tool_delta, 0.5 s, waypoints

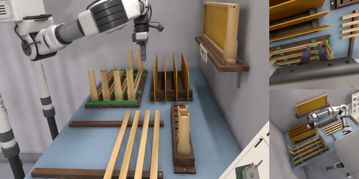R 24 251 1039, 1 100 0, -12 0 -99, 25. Base. Camera 458, -3 36 93, 100 7 0

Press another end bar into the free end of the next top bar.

R563690500500500501500 B500500500
